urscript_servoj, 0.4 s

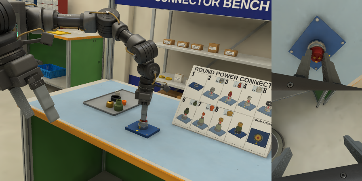R joints 1 117 15 143 -63 6 -73, 385 -426 305, 42 2 -91, 66 -69 30, 110. L joints 96 6 -123 61 -64 20 -41, 635 147 68, 0 0 -100, -15 -99 0, 23. Torso joints 850. Base. Camera 575 -962 551, 1 95 -32, 100 1 8
servoj([0.0216, 2.0404, 0.2575, 2.4914, -1.0953, 0.1130, -1.2803]) # right
rq_move(0) # right
servoj([1.6689, 0.1104, -2.1391, 1.0731, -1.1144, 0.3443, -0.7090]) # left
rq_move(203) # left
set_torso([0.850])
set_base([0.000, 0.000, 0.0000])

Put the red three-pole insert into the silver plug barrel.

servoj([0.0207, 2.0405, 0.2576, 2.4908, -1.0950, 0.1129, -1.2807]) # right
servoj([1.6561, 0.1099, -2.1424, 1.0670, -1.1065, 0.3380, -0.7113]) # left
rq_move(223) # left
set_base([0.000, 0.000, -0.0001])
